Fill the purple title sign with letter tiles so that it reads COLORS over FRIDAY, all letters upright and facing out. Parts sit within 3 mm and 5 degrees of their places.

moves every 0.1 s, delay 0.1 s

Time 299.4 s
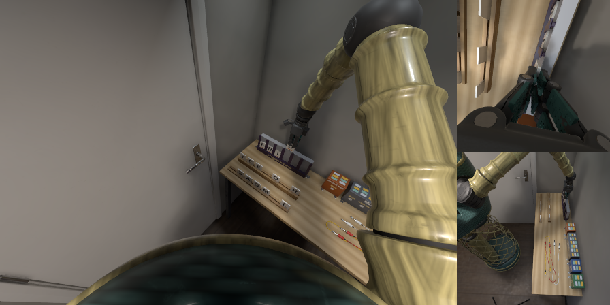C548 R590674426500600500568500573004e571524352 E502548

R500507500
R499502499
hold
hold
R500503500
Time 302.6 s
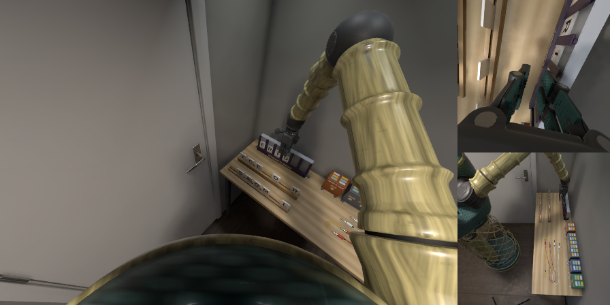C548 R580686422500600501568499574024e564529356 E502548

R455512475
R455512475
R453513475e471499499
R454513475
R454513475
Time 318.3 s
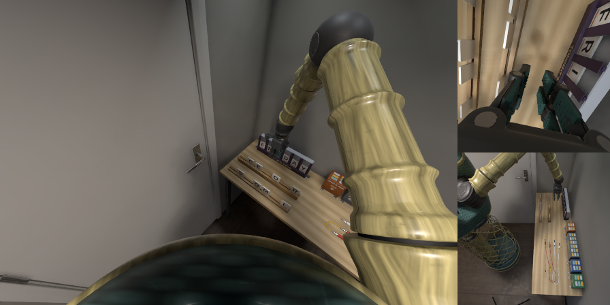C548 R563691417501600500568500574024e557529356 E502548

R449508509e465511502
R451508508
R455509509
R464515506
R477522504
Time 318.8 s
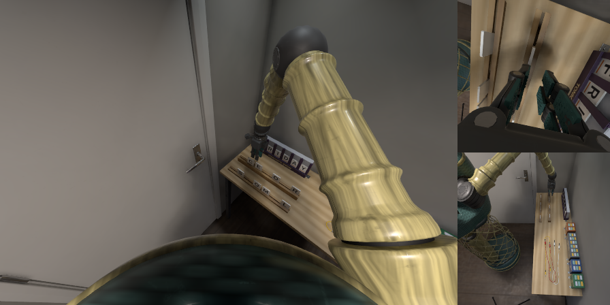C548 R540695422501600500568500574024e537536358 E502548

R490523502
R497519500
R500510500
R500503500
hold
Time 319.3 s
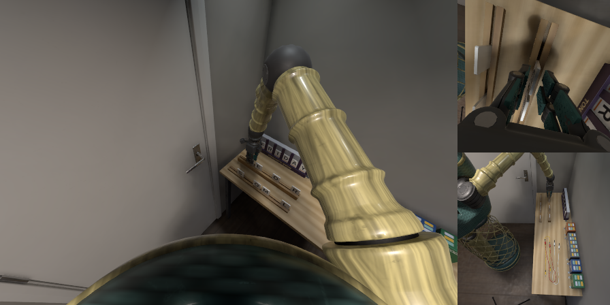C548 R533705423500600500568500574024e532545360 E502548

hold
hold
hold
R500500499500500500476
hold
hold
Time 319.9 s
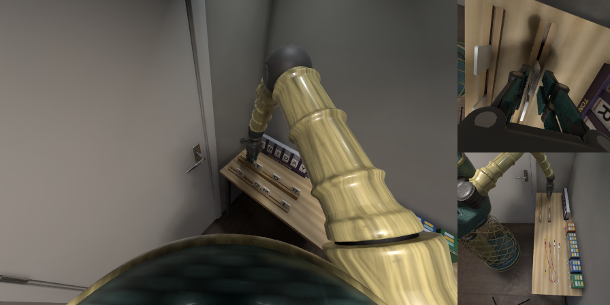C548 R533705423500600500568500574019e533545360 E502548

hold
R500498500
R500488500
R500477500
R500465502
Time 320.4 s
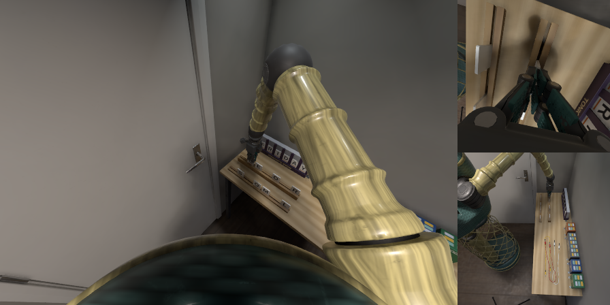C548 R533703423500600500568500574004e533543359 E502548

R502459504e503470492
R508458513e509473493
R515463522
R521472530
R524479535
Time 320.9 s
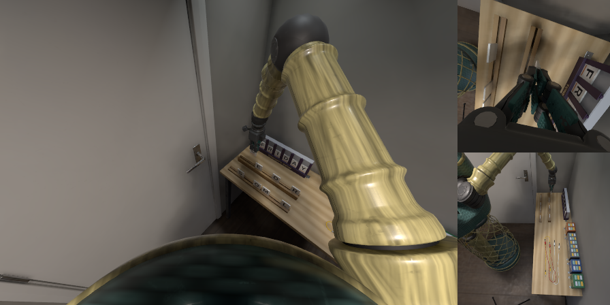C548 R536685427501600500568499574004e536530356 E502548

R526484539
R526487539
R525489537
R524490535
R520497529
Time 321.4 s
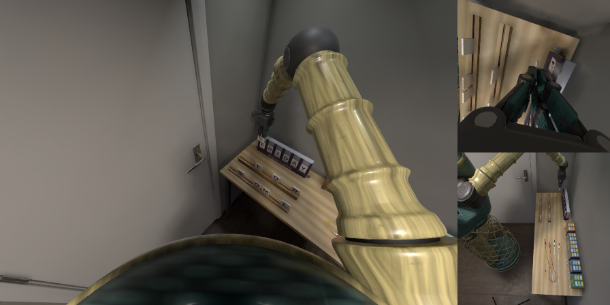C548 R549675446500600499568500573004e545537359 E502548

R515505522
R508509513
R503510505
hold
R499501499
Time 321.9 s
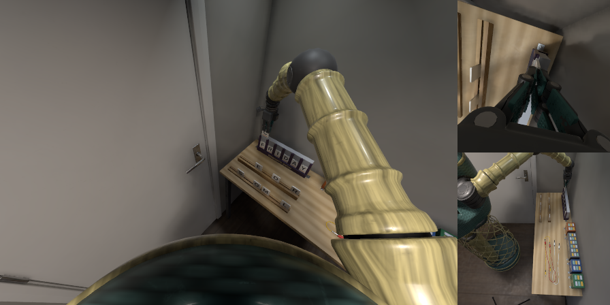C548 R558677458500600500568500573004e549548362 E502548

hold
hold
hold
hold
R499502500
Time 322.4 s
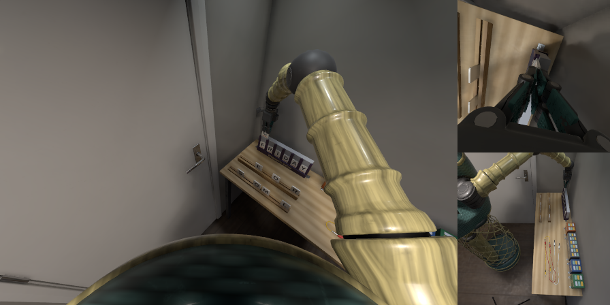C548 R558677458500600500568500573004e549548362 E502548

R499505500
R499509500
R499512500
R500518500
R500521500
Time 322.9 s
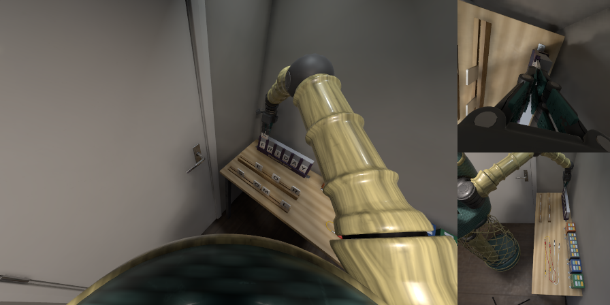C548 R557681459500600500568500573004e549551362 E502548

R500519500e505515502
R500514500
R500506500
hold
hold
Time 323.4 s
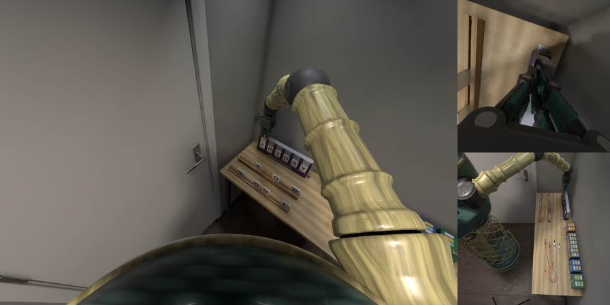C548 R557689459500600500568500573004e550558363 E502548

R500500499500500500518
hold
hold
R499499500
R499497500
